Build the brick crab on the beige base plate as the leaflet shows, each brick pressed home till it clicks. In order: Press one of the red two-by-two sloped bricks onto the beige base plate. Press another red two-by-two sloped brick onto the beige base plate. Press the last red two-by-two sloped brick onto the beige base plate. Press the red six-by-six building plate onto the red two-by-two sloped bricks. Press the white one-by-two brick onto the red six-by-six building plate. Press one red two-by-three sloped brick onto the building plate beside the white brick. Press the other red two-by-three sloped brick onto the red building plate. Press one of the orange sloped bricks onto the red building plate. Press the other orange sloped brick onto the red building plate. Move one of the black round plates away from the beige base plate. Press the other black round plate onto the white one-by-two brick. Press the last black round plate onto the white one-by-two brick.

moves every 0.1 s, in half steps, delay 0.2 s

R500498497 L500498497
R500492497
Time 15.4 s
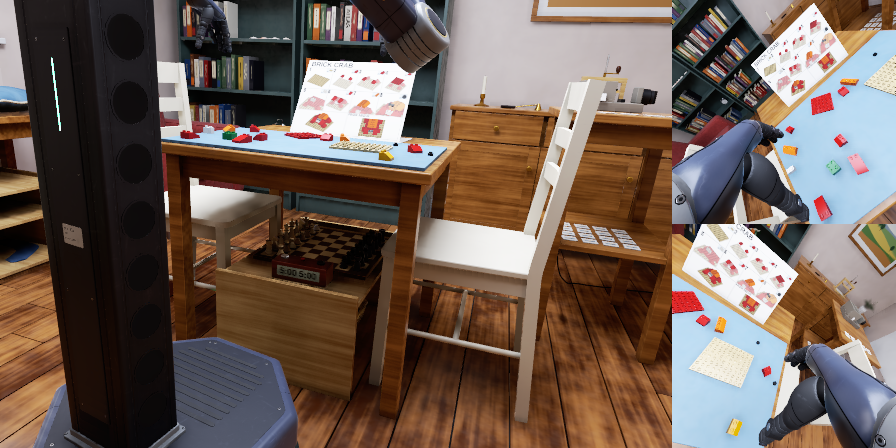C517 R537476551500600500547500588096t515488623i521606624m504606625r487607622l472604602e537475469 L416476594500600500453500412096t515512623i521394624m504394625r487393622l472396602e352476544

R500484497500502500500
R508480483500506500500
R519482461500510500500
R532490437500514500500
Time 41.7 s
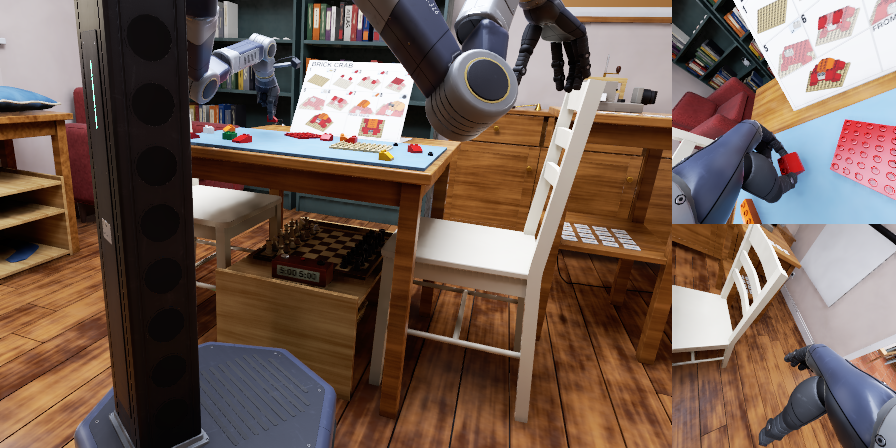C517 R592490460500600500591500542096t515488623i521606624m504606625r487607622l472604602e545497403 L457525642500600500495500400014t515473624i515434625m507455563r490458556l478458551e416500553

L607498432500510500500e537508498
L607498432500510500500
L608496434500510500500
L608496434500510500500
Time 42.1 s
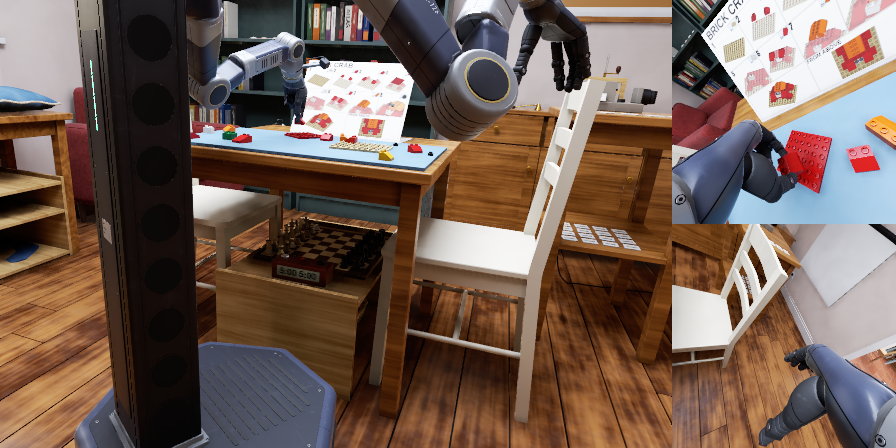C517 R592490460500600500591500542096t515488623i521606624m504606625r487607622l472604602e545497403 L478525630500600500488500401014t515473624i515434625m507455563r490458556l478458551e421502552

L607496432499510499500e549490512
L607496432499510499500e552486514
L607496432500510500500e559484513
L607496432500510500500e564482509
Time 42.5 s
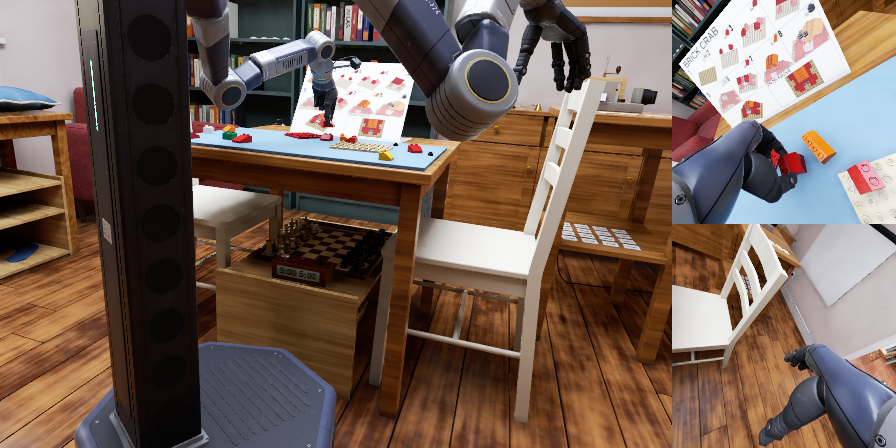C517 R592490460500600500591500542096t515488623i521606624m504606625r487607622l472604602e545497403 L502524615500600500481500402014t515473624i515434625m507455563r490458556l478458551e431502553

L607496435500510500500e568478508
L604498435500510500500e572476503
L589506443499508499500e562480497
L569520457500506497500
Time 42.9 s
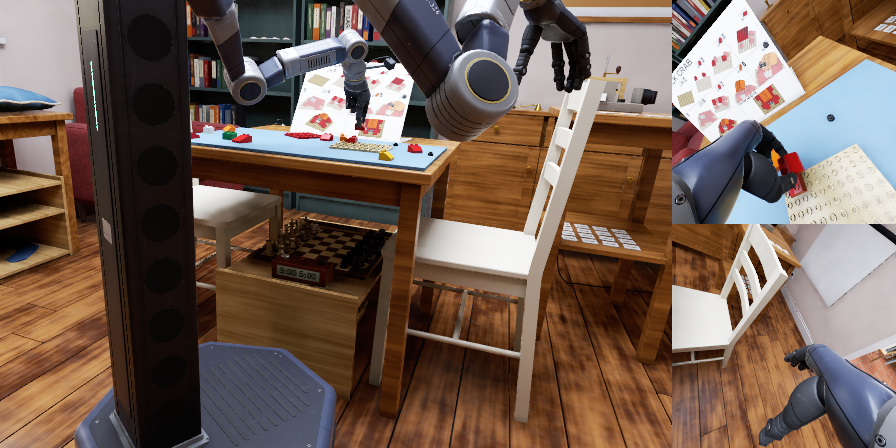C517 R592491460500600500591500542096t515488623i521606624m504606625r487607622l472604602e545497403 L529524599499600500473500404014t515473624i515434625m507455563r490458556l478458551e449496556

L540530474500504497500
L515530489
L501520499500502500500
hold
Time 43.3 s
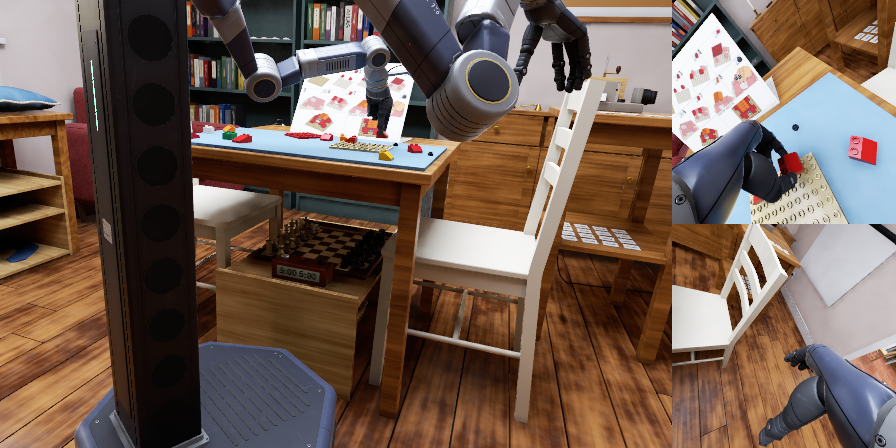C517 R592491459500600500591500542096t515488623i521606624m504606625r487607622l472604602e545497403 L539529593500600499470499405014t515473624i515434625m507455563r490458556l478458551e455495554

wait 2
L497500500
hold
L497506500500502500500
L496510499500504500500
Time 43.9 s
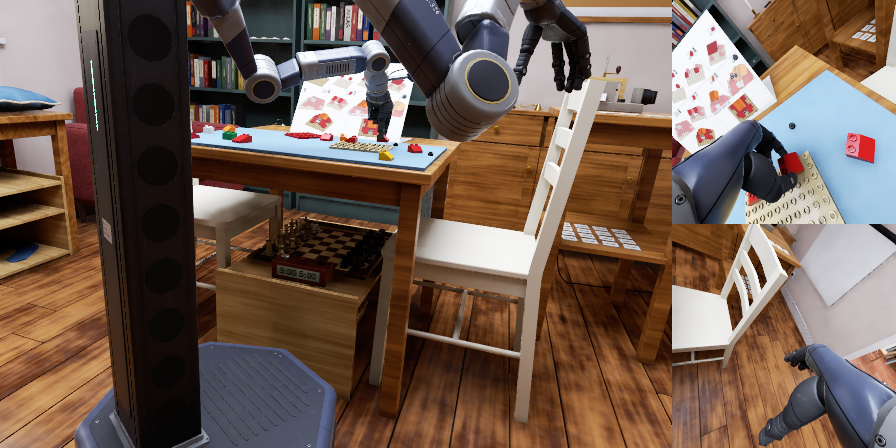C517 R592491460500600500591500542096t515488623i521606624m504606625r487607622l472604602e545497403 L539531593500600499469499405014t515473624i515434625m507455563r490458556l478458551e455496553

L496512499
L497508500501502499500
hold
hold
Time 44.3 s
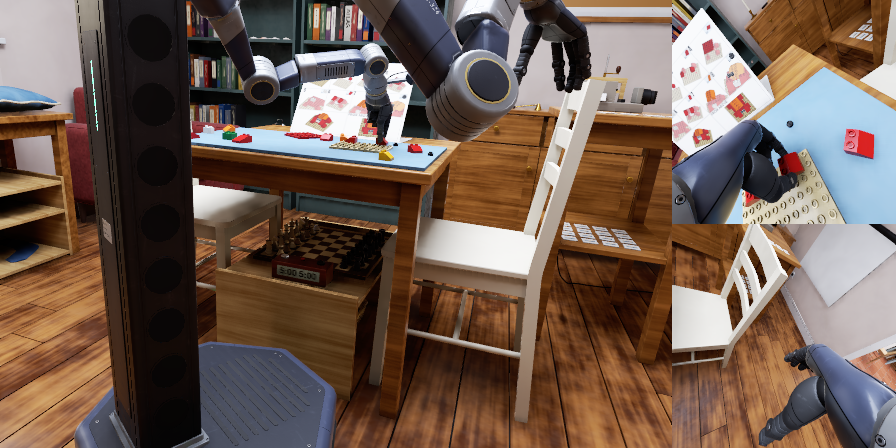C517 R592491460500600500591500542096t515488623i521606624m504606625r487607622l472604602e545497403 L539533593500600499467499406014t515473624i515434625m507455563r490458556l478458551e454497553

Lt503460481r500499500
hold
L497502500
L496502502
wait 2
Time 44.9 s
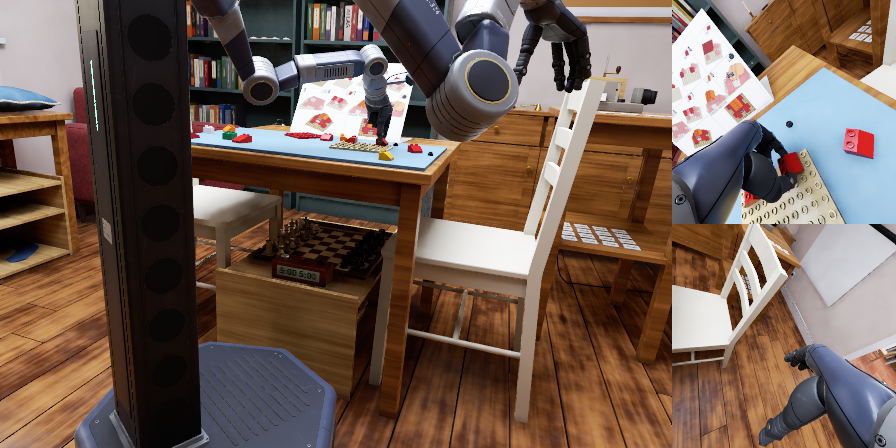C517 R592491459500600500591500542096t515488623i521606624m504606625r487607622l472604602e545497403 L539533593500600500467500406014t515473624i515434625m507455563r490457556l478458551e454497552

hold
L497508500
L497514500
L497520500
L497526500
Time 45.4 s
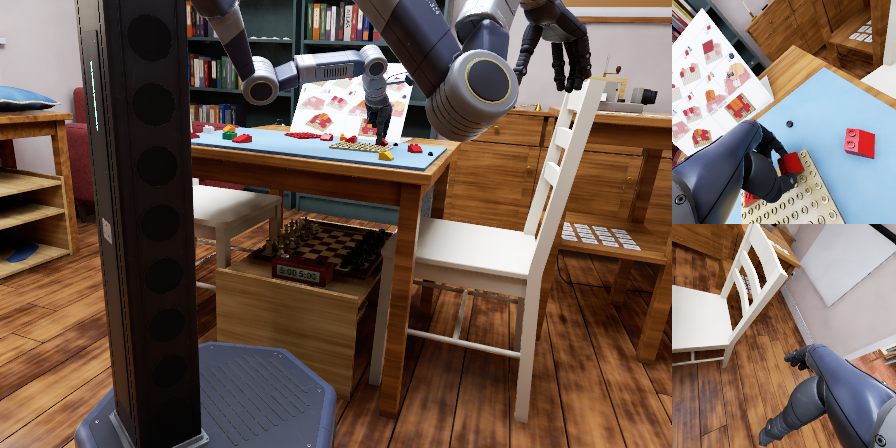C517 R592491459500600500591500542096t515488623i521606624m504606625r487607622l472604602e545497403 L539533593500600500467500406014t515473624i515434625m507455563r490457556l478458551e454497552

L497524500
L496526502t505460481
hold
hold
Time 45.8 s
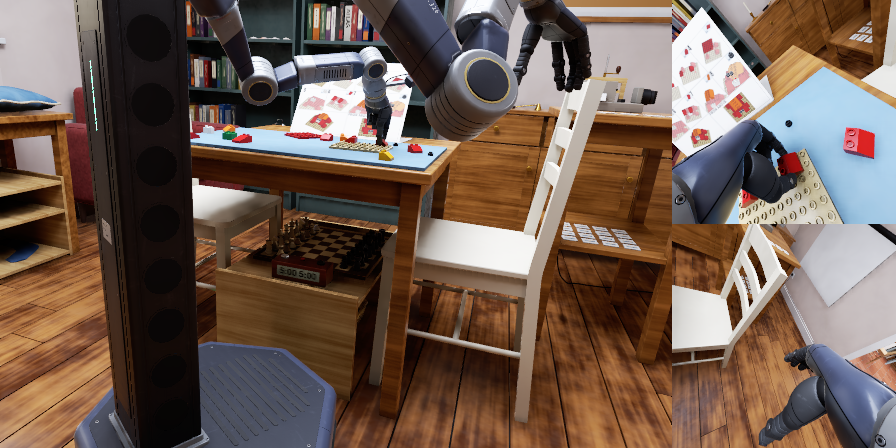C517 R592490459500600500591500542096t515488623i521606624m504606625r487607622l472604602e545497403 L539534593501600501467501406014t514473624i515434625m507455563r490457556l478458551e454497552

L496514499t504468488i506532486
L496504499t501488497i502511497
L496500499t500501500i500499500
L496496499t500502500i500498500
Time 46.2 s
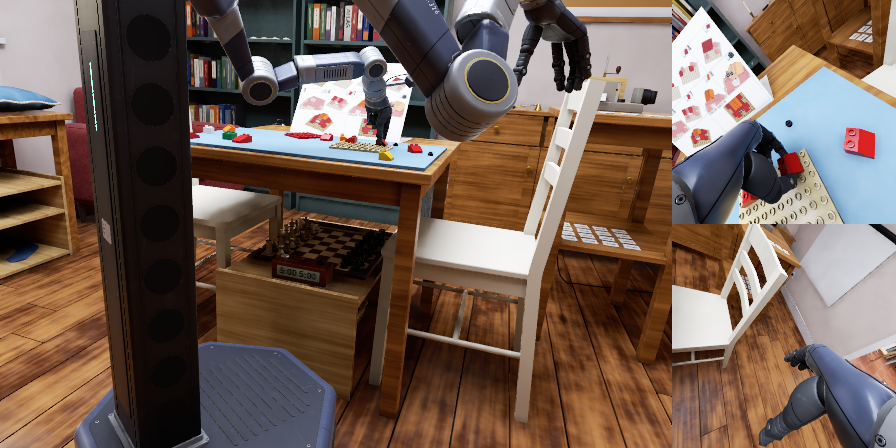C517 R592491459500600500591500542096t515488623i521606624m504606625r487607622l472604602e545497403 L539534593500600500467500406014t515474624i515434625m507455563r490457556l478458551e454497552

L496480499t500503500i500497500
L496464499t500503500i500497500
L499464499500504500500t500512500i500488500m500501505r500502503l500501504
L503474497500512500500t500510500i500490500m500500506r500502506l500501503e499488513
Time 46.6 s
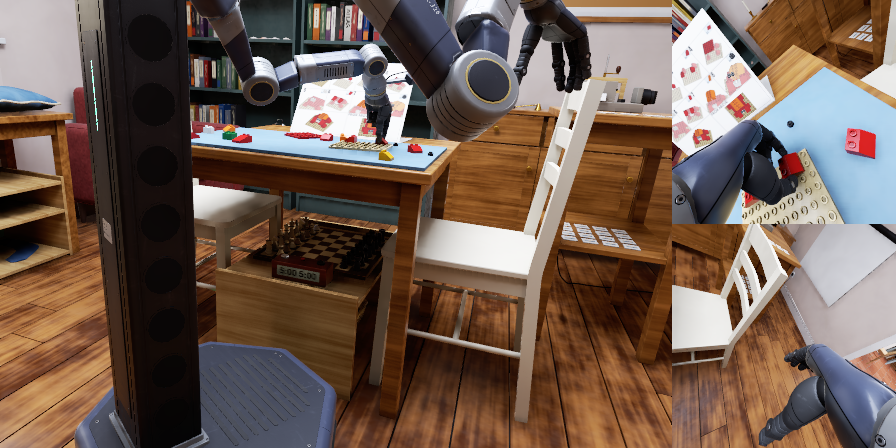C517 R592491460500600500591500542096t515488623i521606624m504606625r487607622l472604602e545497403 L539531593500600500467500406019t515477624i515431625m507455563r490457556l478458551e454497552

L517480491500522500500t500506500i500493500m500500506r500501504l501502506
L532484480500532500500m500500506r500500502l500500503
L548490471500544500500m500501505r500500502l500500503
L559494464500554500500l500500502
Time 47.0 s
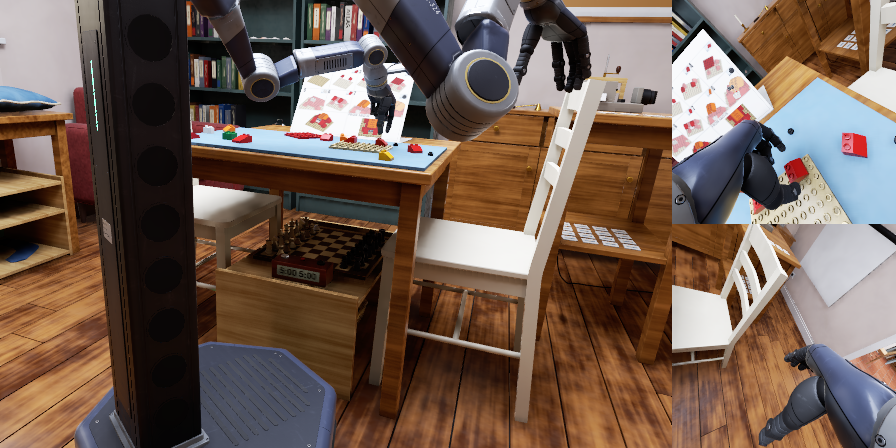C517 R592490460500600500591500542096t515488623i521606624m504606625r487607622l472604602e545497403 L541526592500600500456500410033t515486624i515421625m507456569r490459561l478460555e454495555

L563498460500556500500r500500502
L562498461501556499500r500500502
L552504469500548497500r500500502l501500501
L540510477500538497500r500500502
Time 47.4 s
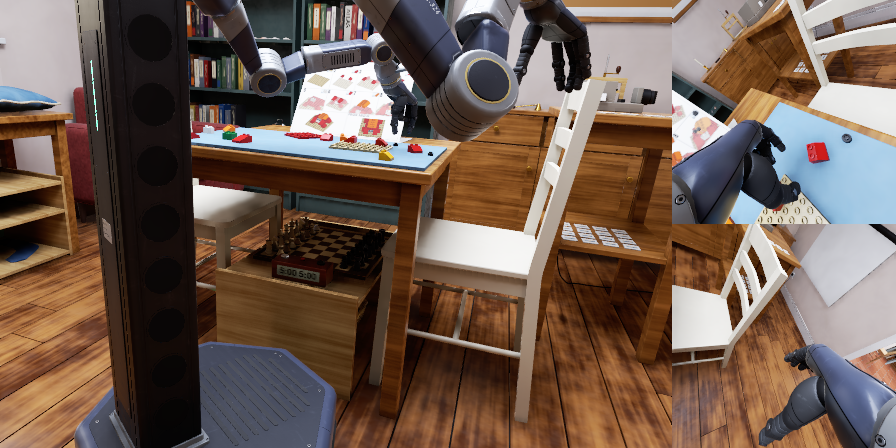C517 R592491460500600500591500542096t515488623i521606624m504606625r487607622l472604602e545497403 L555525584499600500425499434032t515486624i515421625m507457574r490459563l478460558e458492556

L521516486500526497500e509490505
L507516495499514499500r500501501l500501501e500496503
L499510501r500501501
L497504497
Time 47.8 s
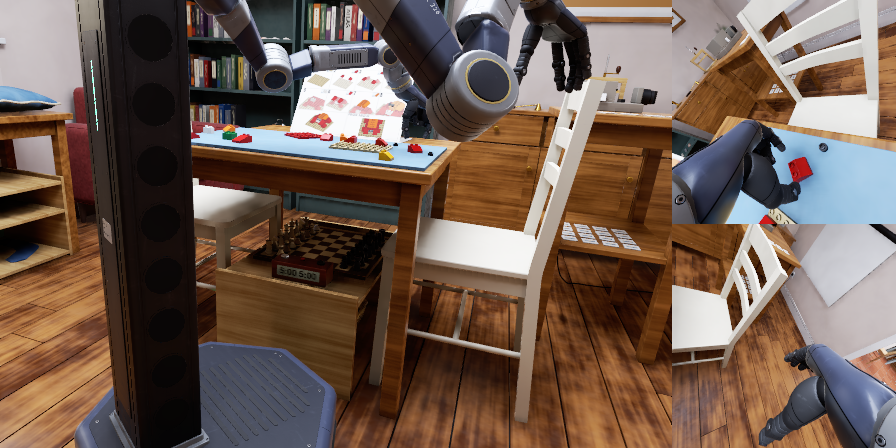C517 R592491459500600500591500542096t515488623i521606624m504606625r487607622l472604602e545497403 L562528580500600501410500455032t515486624i515421625m507457574r490459565l479460559e462489556

L497500497501500499500
L497500500
hold
L497500500t500496500i500504500
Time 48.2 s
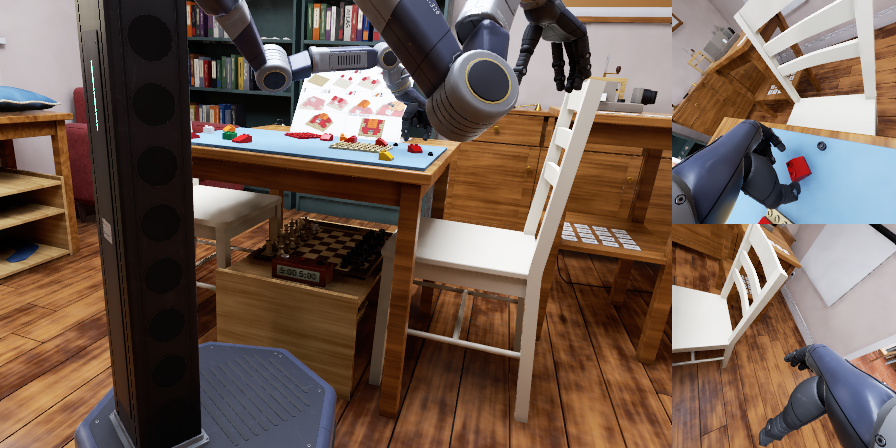C517 R592491459500600500591500542096t515488623i521606624m504606625r487607622l472604602e545497403 L562529580500600501410501456032t515486624i515421625m507457574r490460566l478461560e461489556

L499510499499500501500t500495500i500505500
L500522497
L500528497t500496500i500504500
L497526500i500504500
L497514500t500497500i500504500
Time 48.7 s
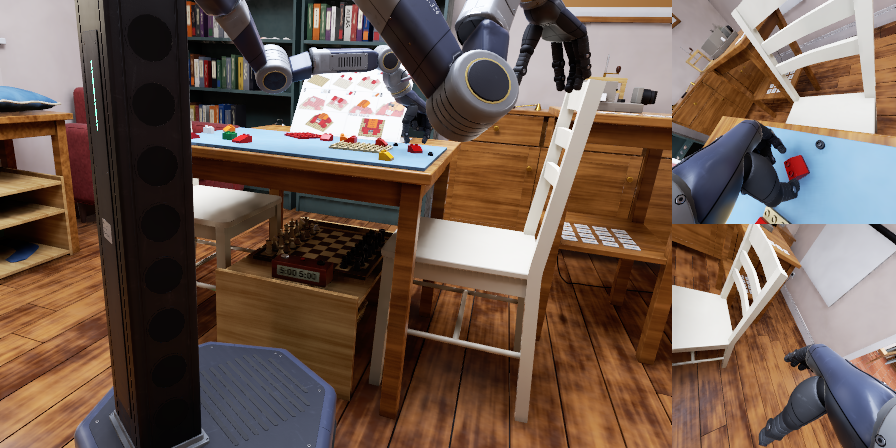C517 R592491460500600500591500542096t515488623i521606624m504606625r487607622l472604602e545497403 L562532580500600500410500456026t515482624i515425625m507457574r490460566l478461560e462490555

Lt500497500i500504500
L497498500500502500500t500497500i500504500
Lt500497500i500504500
Lt500497500i500504500
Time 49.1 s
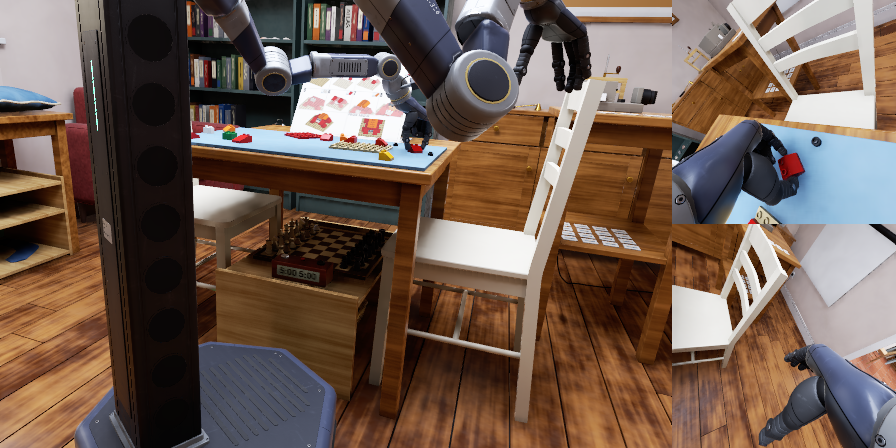C517 R592491460500600500591500542096t515488623i521606624m504606625r487607622l472604602e545497403 L562535580500600500410500456021t515479624i515429625m507457574r490460566l478461560e462491554

Lt500497500i500504500
Lt500494499i501507498
Lt502477493i504523492m500500498r500499498l501499498
Lt504462485i506536483m500500497r500500497
Lt505458481i507538480m500500497l501499497
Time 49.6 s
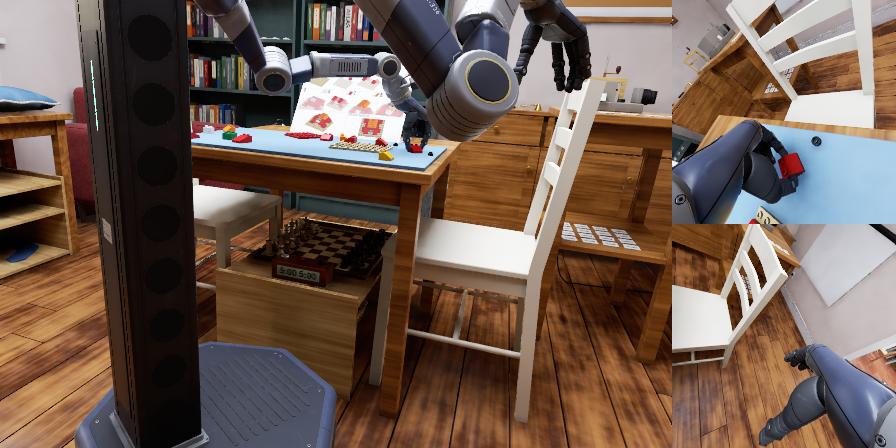C517 R592491460500600500591500542096t515488623i521606624m504606625r487607622l472604602e545497403 L562535580500600500410500457017t515476624i515433625m507457574r490460566l478461560e462491555

Li506539479m500500497r500500497
Lm500500497r500500497l501500498
Lm500500497l500500498
Li507540479m500500497r500500497l500500498
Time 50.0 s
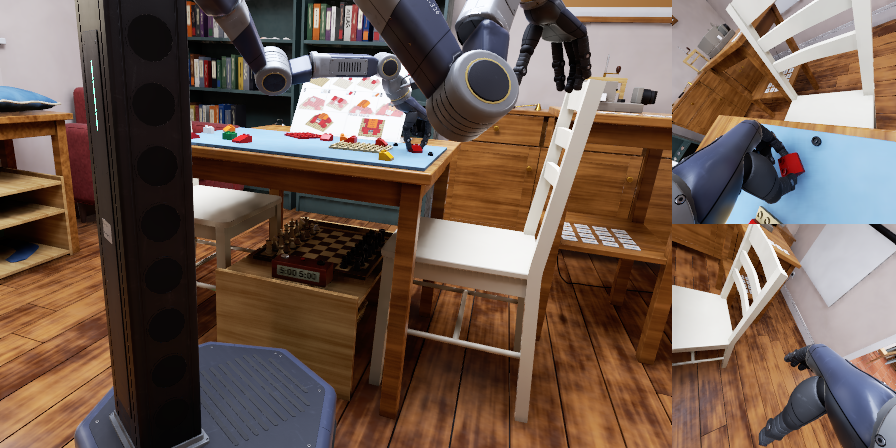C517 R592491460500600500591500542096t515488623i521606624m504606625r487607622l472604602e545497403 L562535580500600500410500457014t515474624i516434625m507457570r490460563l479460557e462491555

L499498499
L499488499500498500500t506460481m500500497r500499497l500499498
L496476499500494500500
L487460499500482500500
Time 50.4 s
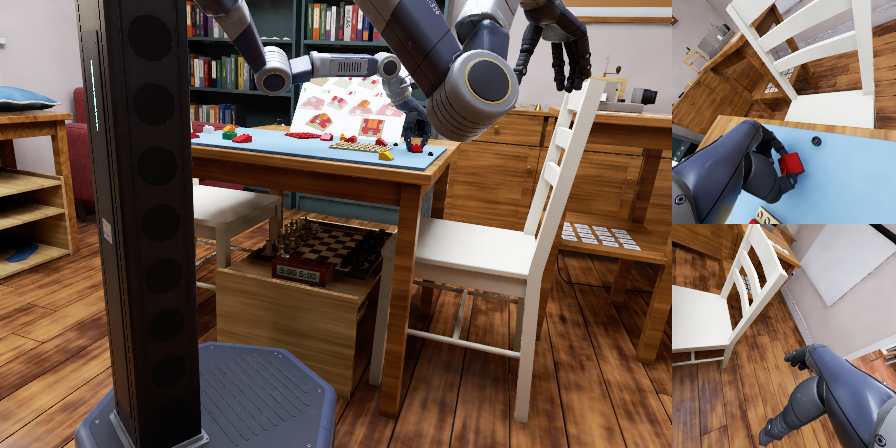C517 R592491460500600500591500542096t515488623i521606624m504606625r487607622l472604602e545497403 L562535580500600500410500457013t515474624i516434625m507457567r490460559l479460554e462491554

L472452499500466500500m500499498r500499498l500499498
L442458496500450500500
L415472493500438500500e461530492
L402484495500432500500m500499499r499499499e461534486
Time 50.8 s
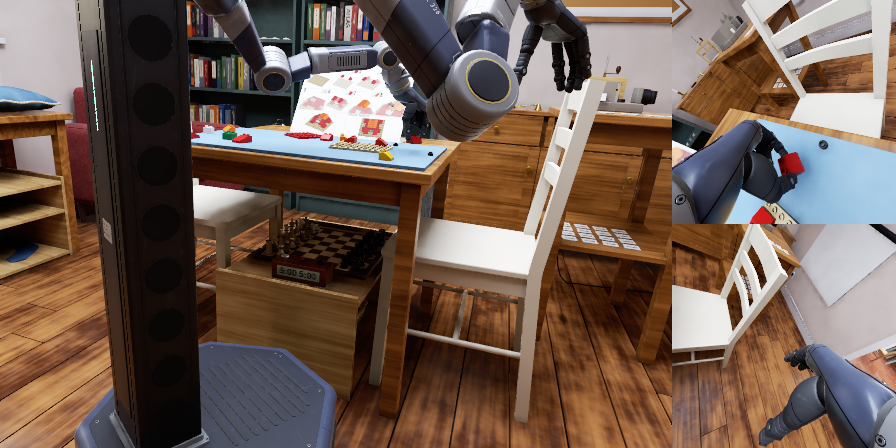C517 R592491460500600500591500542096t515488623i521606624m504606625r487607622l472604602e545497403 L560528580500600500417500445013t515473624i515434625m507456564r490459557l478459552e461491555

L405494495500434500500e469532480
L425516494499444501500e480528477
L450534495499456501500e489522479
L473538497500476503500
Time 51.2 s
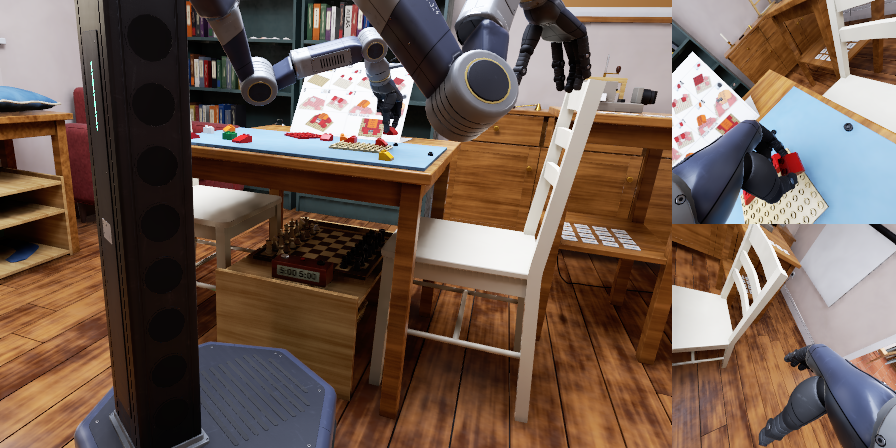C517 R592490459500600500591500542096t515488623i521606624m504606625r487607622l472604602e545497403 L540523578501600500452500413014t515473624i515434625m507455563r490458556l478458551e452498552

L491530498500492503500
L499514499
L499504499
hold
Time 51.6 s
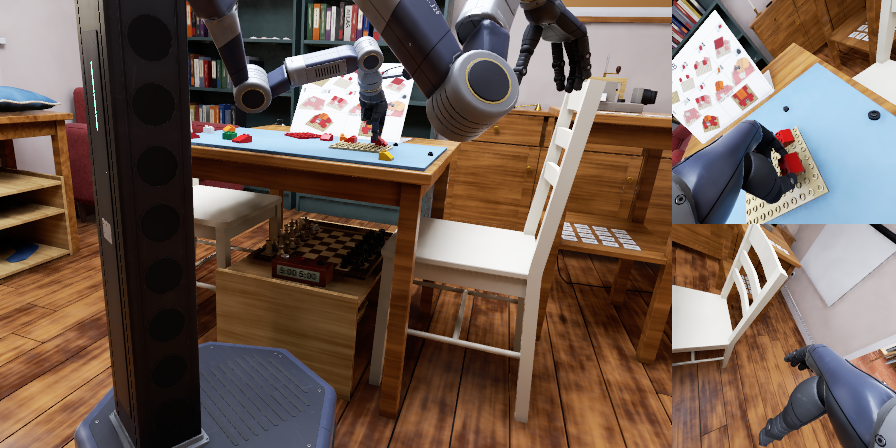C517 R592491460500600500591500542096t515488623i521606624m504606625r487607622l472604602e545497403 L534530578500600500471500404014t515473624i515434625m507455562r489458556l478458551e450502548

hold
L496504502500504500500
L496508502500506500500
L494508500500506500500
L497506500
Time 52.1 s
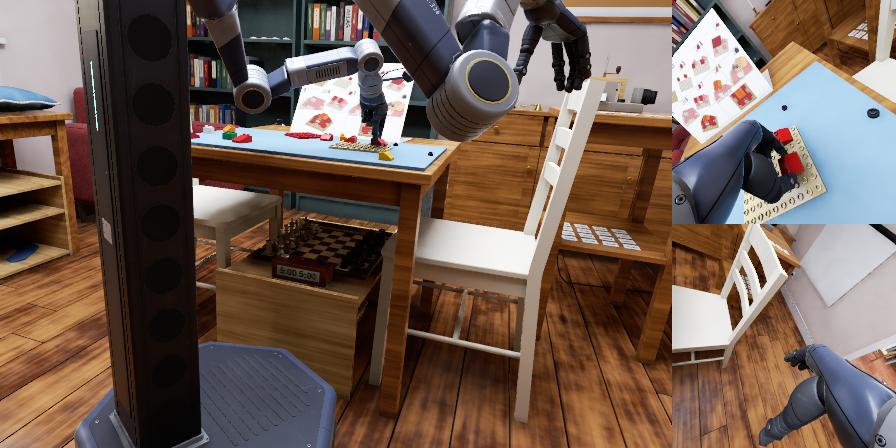C517 R592491460500600500591500542096t515488623i521606624m504606625r487607622l472604602e545497403 L534531578500600499470499405014t515473624i515434625m507455562r489458556l478458551e450502548

hold
hold
hold
L499506499
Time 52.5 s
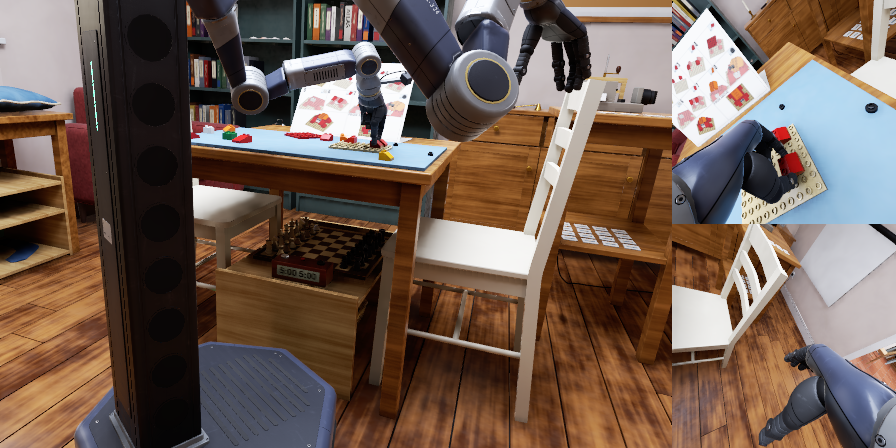C517 R592491460500600500591500542096t515488623i521606624m504606625r487607622l472604602e545497403 L533533578500600499467499406014t515473624i515434625m507455562r489458556l478458551e449503548

L499514499
L497518500
L497524500
L497522500
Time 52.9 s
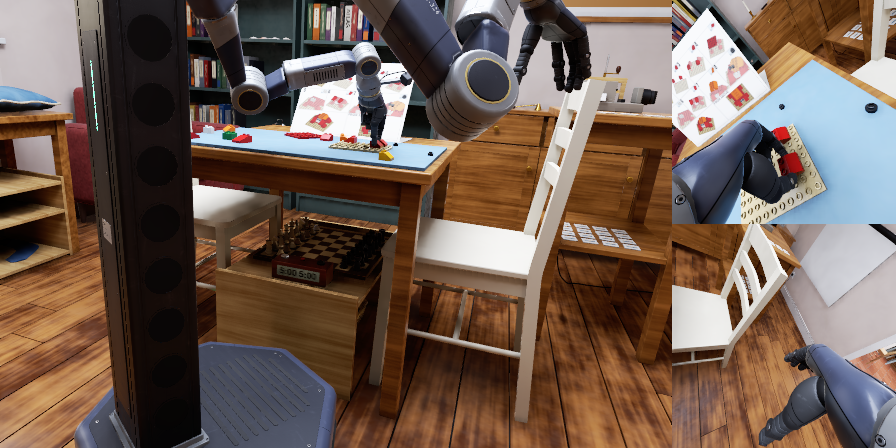C517 R592490459500600500591500542096t515488623i521606624m504606625r487607622l472604602e545497403 L534534578500600500467500406014t515473624i515434625m507455562r489458556l478458551e448503547

L497524500
hold
L497524500
hold
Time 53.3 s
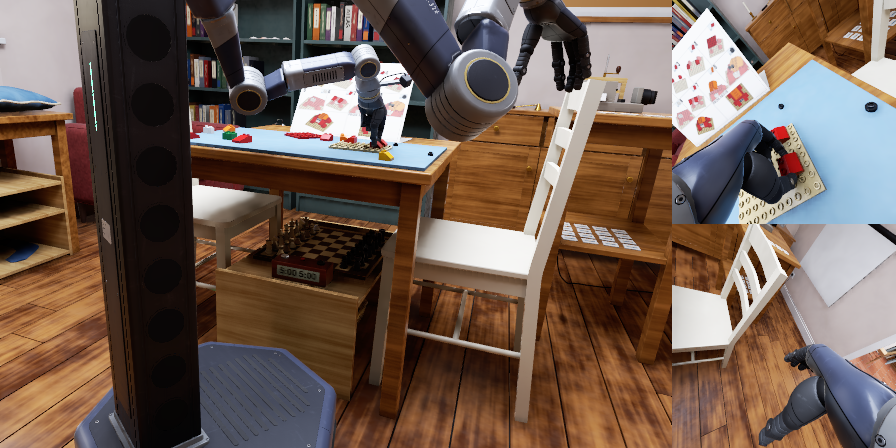C517 R592490459500600500591500542096t515488623i521606624m504606625r487607622l472604602e545497403 L534534578501600500467500406014t515474623i515434625m507455562r489458556l478458551e448503547

hold
L497512500t502478493i504522492
L497502500t500501500i500501500
L499500499t500501500i500499500
L497494497t500502500i500497500
L497478497t500502500i500496500
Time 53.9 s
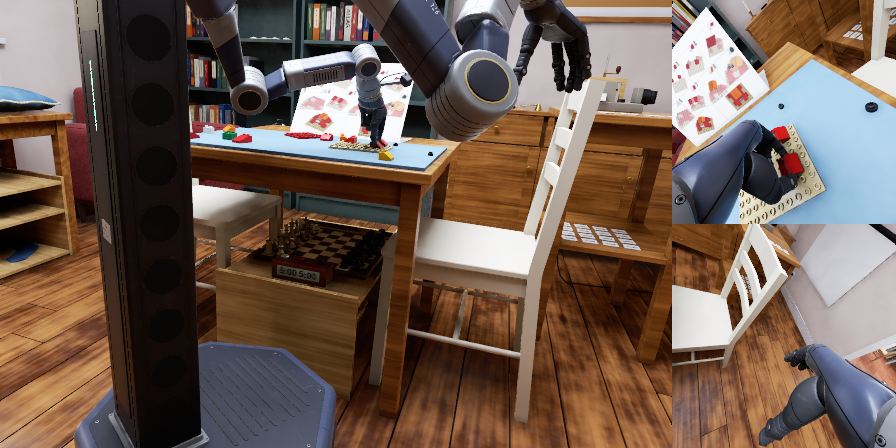C517 R592491460500600500591500542096t515488623i521606624m504606625r487607622l472604602e545498403 L534534578500600500467500406016t515475624i515434625m507455562r489458556l478458551e449503547

L496462499500498500500t500507500i500493500m500501503r500501502l500501501
L496462502500494500500t500506500m500501506r500502506l500500503
L493472507500488500500t500503500i500497500m499500507r500500505l500501503
L481482521500476500500i500499500m499500506r500501503l501503504
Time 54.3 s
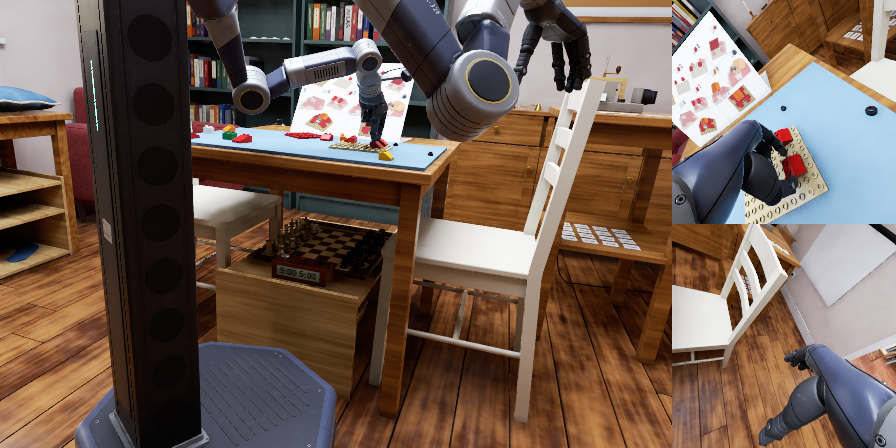C517 R592490460500600500591500542096t515488623i521606624m504606625r487607622l472604602e545497403 L533530578500600499468499405022t515479624i515429625m507455563r490458556l478459551e450502548

L468486538501462499500t500499501m500500505r500500502l501502505e506488511
L452492556501448499500m500501504r500500502l500500503
L441496568500438500500m500501503r500500502l500499503
L439498574500432500500r500500502l501500502
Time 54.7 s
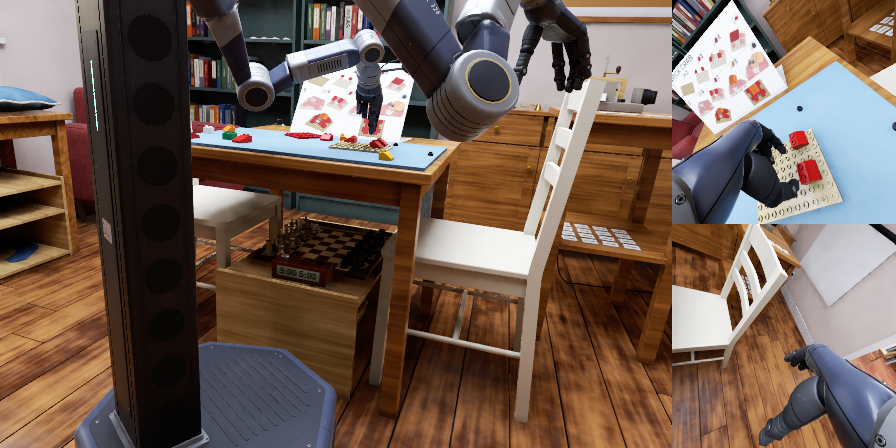C517 R592491459500600500591500542096t515488623i521606624m504606625r487607622l472604602e545497403 L530525582500600500485500401026t515482624i515425625m506456571r490459561l478461556e452500550

L437498575500430500500m500500501r500500502l501500501
L437500575500430500500r500500502l501500501
L436498577501430501500e521464527
L437498575501432501500
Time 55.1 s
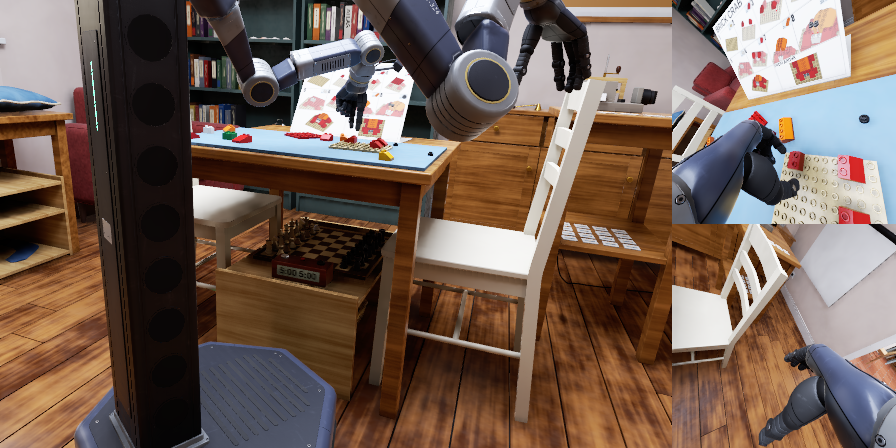C517 R592491460500600500591500542096t515488623i521606624m504606625r487607622l472604602e545497403 L515525600501600499541499409026t515481625i515425625m506457574r490459564l479461559e455496553

L438498571501434501500r500501501
L449504559500444500500
L461510546500456500500
L476516527501470501500
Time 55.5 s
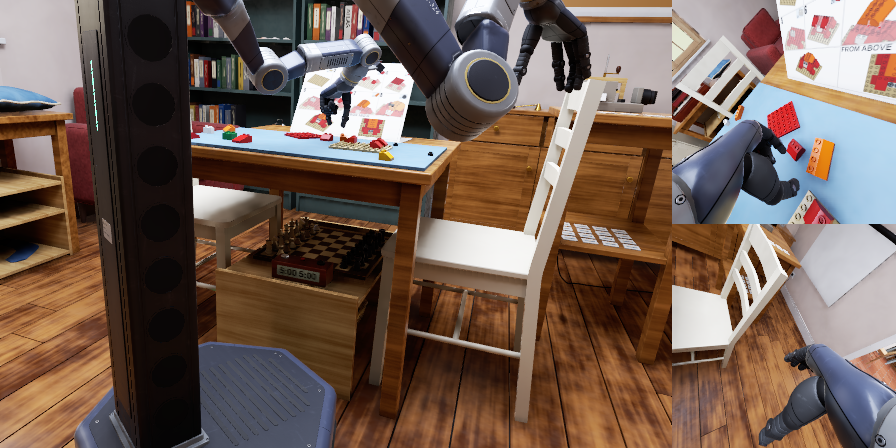C517 R592490460500600500591500542096t515488623i521606624m504606625r487607622l472604602e545497403 L504525615500600500577500436026t515481625i515425625m506457574r490459565l479461560e458490557

L489518509501484501500
L496510502
L499502499
hold
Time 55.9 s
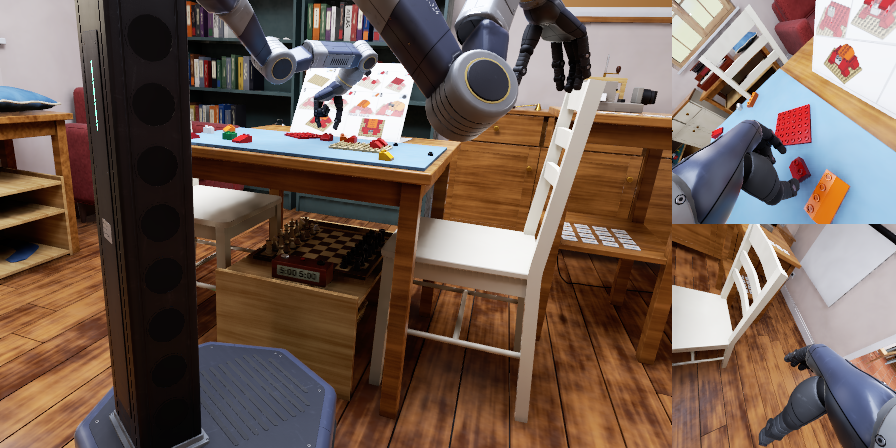C517 R592490460500600500591500542096t515488623i521606624m504606625r487607622l472604602e545497403 L498528621500600500590500456026t515481625i515425625m506457574r490460566l479461560e462484560

hold
L499514499
L499526499501498499500
L499530499
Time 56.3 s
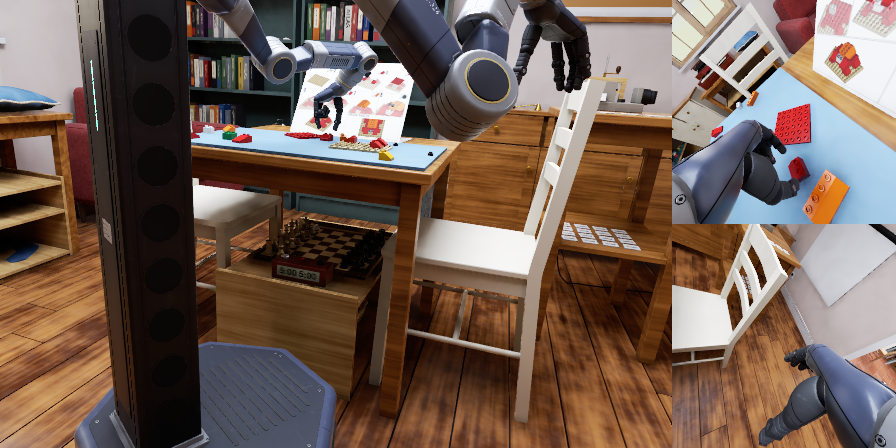C517 R592490460500600500591500542096t515488623i521606624m504606625r487607622l472604602e545497403 L498529621500600500590500457026t515481625i515425625m506457574r490460566l479461560e463484559

L499524499
L497514497
hold
hold
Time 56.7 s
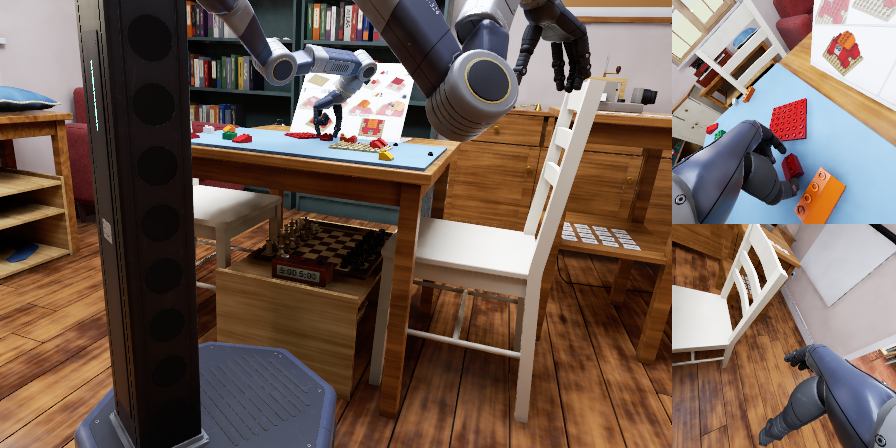C517 R592491460500600500591500542096t515488623i521606624m504606625r487607622l472604602e545497403 L498535621500600500590500457026t515481625i515425625m506457574r490460566l479461560e463485559

hold
Lt500494500i500504501
hold
Li500504500
Lt500495500i500507500
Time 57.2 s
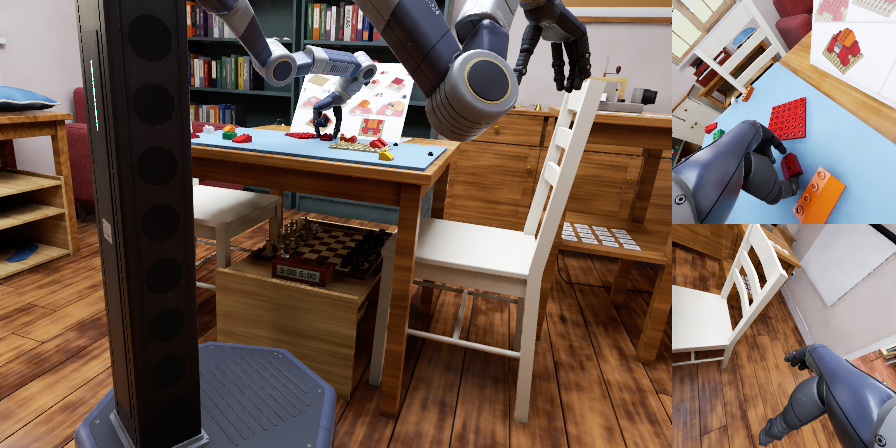C517 R592490460500600500591500542096t515488623i521606624m504606625r487607622l472604602e545497403 L498535621500600501590500457022t515479625i515427626m506457574r490460566l479461560e463485558

Lt500495500i500507500
Lt500495500i500506500
Lt501484495i502516495m500500499r500499499l500500499
Lt503469488i505531487m500500497r500500497l500500497
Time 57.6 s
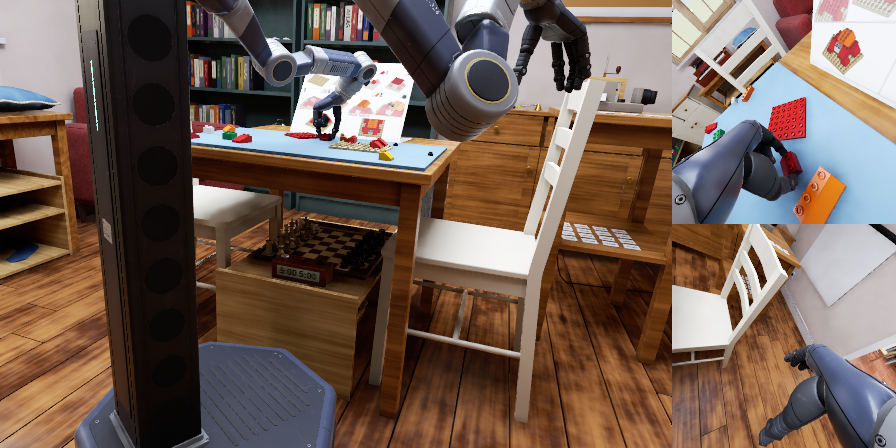C517 R592490460500600500591500542096t515488623i521606624m504606625r487607622l472604602e545497403 L498535621500600501590500457016t515475625i515431626m506457574r490460566l479461560e463485558

Lt506457479i508541478
Lm500500497r500500497
Lt507458479i504541478m500500497r500500497l501499498
Lt508458479m500500497l501499498
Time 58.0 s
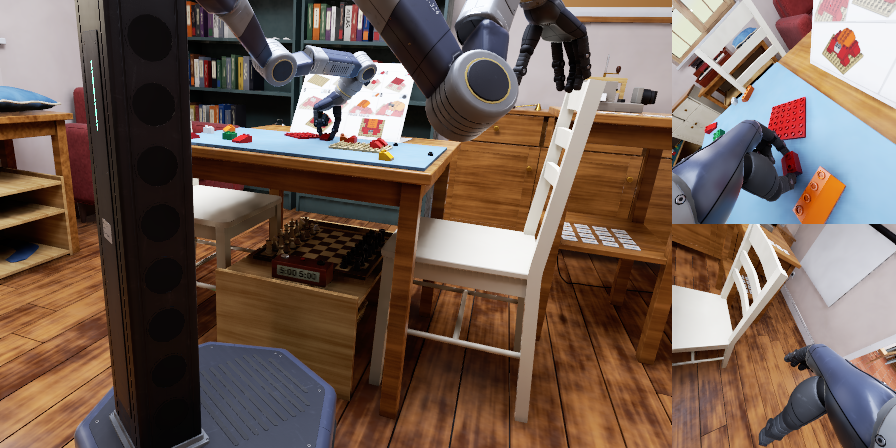C517 R592491460500600500591500542096t515488623i521606624m504606625r487607622l472604602e545497403 L498535621500600501590500457013t513472624i518433626m506457571r490460563l479461557e463485558

Lm500500497r500500497l501499498
Lt507460480m500500497r500499497l500500498
hold
L499492499500502500500i508543478m500500497r500499497l500500498
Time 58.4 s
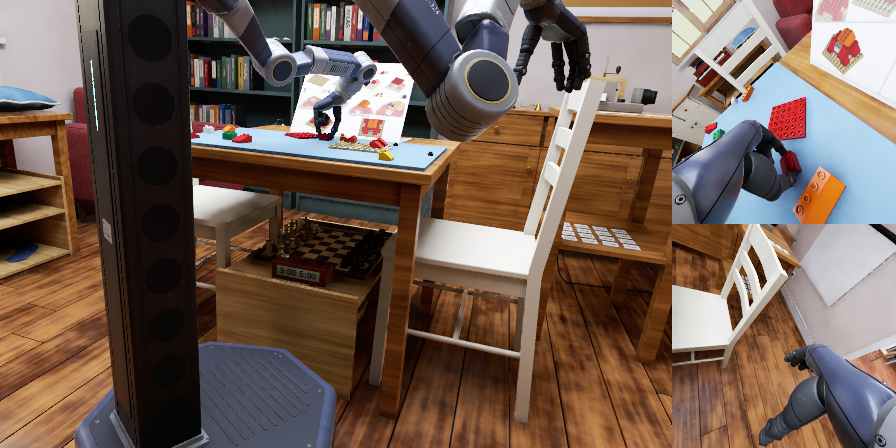C517 R592491460500600500591500542096t515488623i521606624m504606625r487607622l472604602e545497403 L498535621500600501590500457012t515471624i515432625m506456568r490460560l479460555e463485558

L499482499500504500500
L500468497500514500500
L501458490500530500500m500499498r500499499l500499498
L507458474499546499500
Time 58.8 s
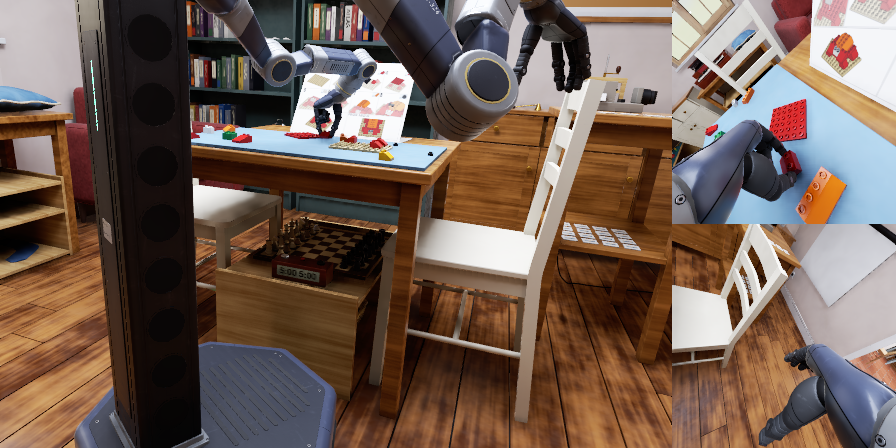C517 R592491460500600500591500542096t515488623i521606624m504606625r487607622l472604602e545497403 L498533621500600501589500455012t515471624i515432625m506456564r490459557l478459553e462486559

L514468451499560501500e451542488
L521480435500568500500r500499499
L525490428500570500500
L526494426500570500500
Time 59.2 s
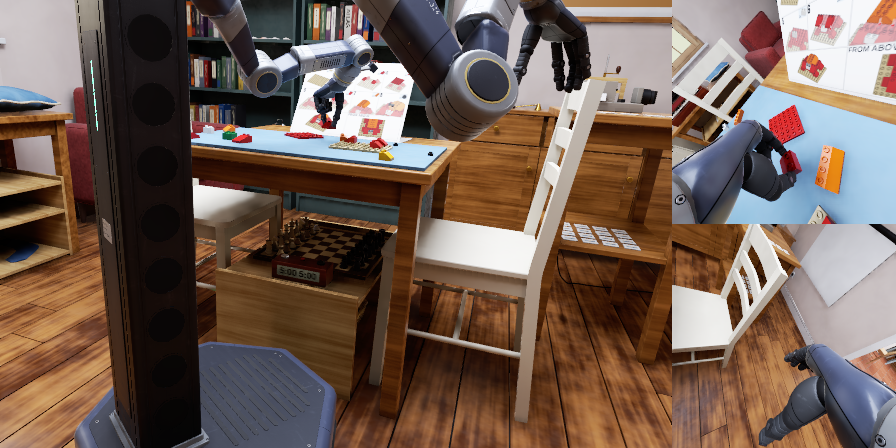C517 R592491460500600500591500542096t515488623i521606624m504606625r487607622l472604602e545497403 L501525614500600500566500425013t515471624i515432625m506455563r490458557l478459551e454493557

L527496425499572499500
L526496426499572499500e458528475
L525498428500570500500e459524477
L521508438500564500500e465522473
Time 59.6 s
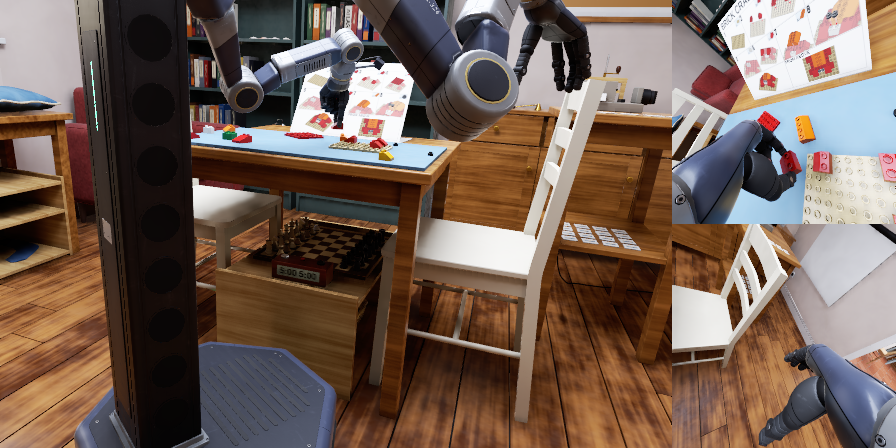C517 R592491460500600500591500542096t515488623i521606624m504606625r487607622l472604602e545497403 L507524598501600500518500402013t515471624i515432625m506455563r490457556l478458551e443502550

L516524452499554499500e467522471
L508532470499536499500
L502530486500516500500
L500522497500504500500
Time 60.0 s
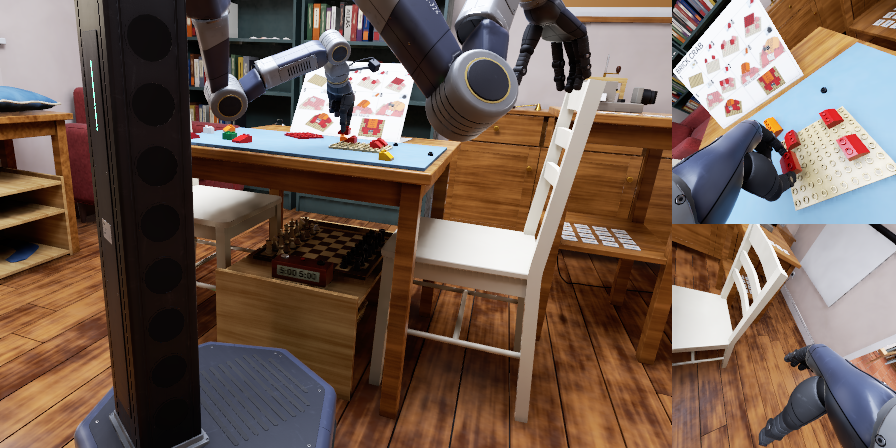C517 R592491460500600500591500542096t515488623i521606624m504606625r487607622l472604602e545497403 L511527586501600500474500404013t515471624i515432625m506455563r490457556l478458551e435508544

hold
hold
hold
L496504499500502500500
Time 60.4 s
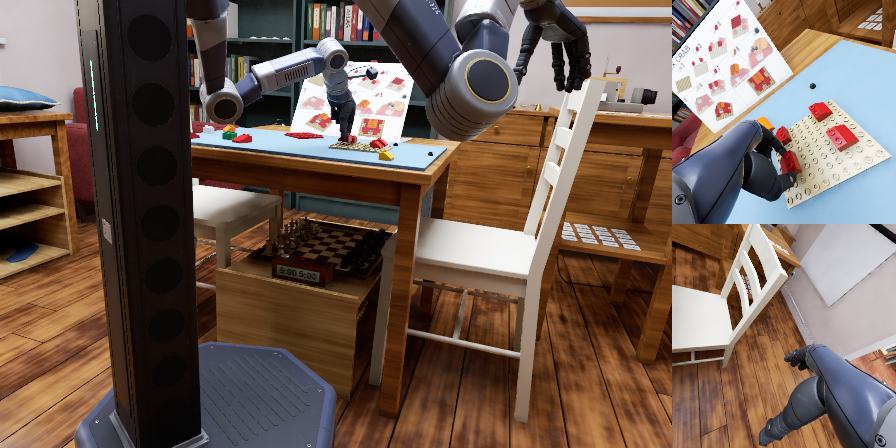C517 R592491460500600500591500542096t515488623i521606624m504606625r487607622l472604602e545497403 L512531585500600500470500405013t515471624i515432625m506455563r490457556l478458551e433510541

L496508499500504500500
L497510500
L499508501
hold
hold
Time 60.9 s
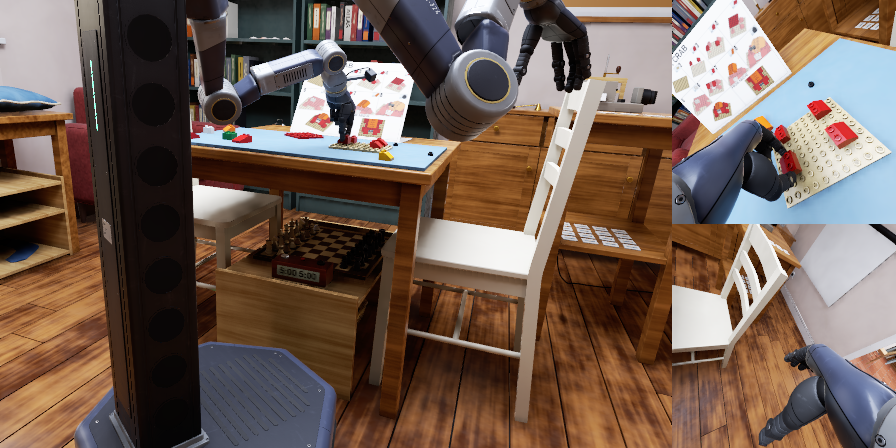C517 R592491460500600500591500542096t515488623i521606624m504606625r487607622l472604602e545497403 L511532585500600499468500405013t515471624i515432625m506455563r490457556l478458551e432510540

L499508499
L499514499
L497518500
L497524500
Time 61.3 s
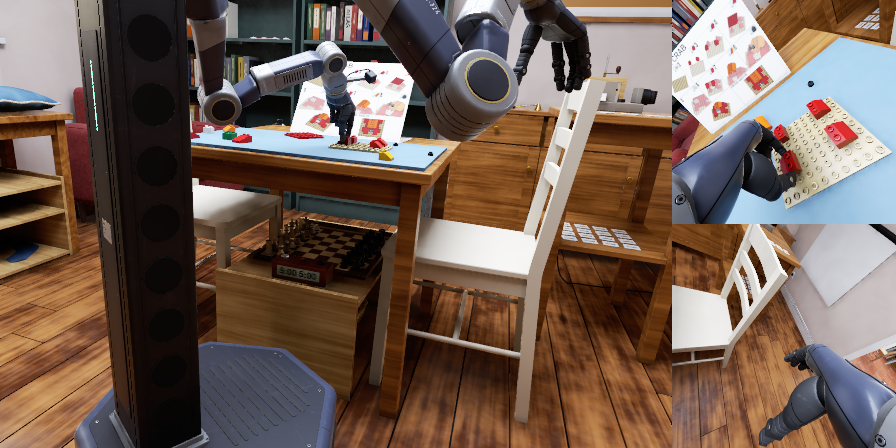C517 R592490459500600500591500542096t515488623i521606624m504606625r487607622l472604602e545497403 L512533585501600500468500405013t515471624i515432625m506455563r490457556l478458551e432510540

L499522499
L499524499
hold
L497524500
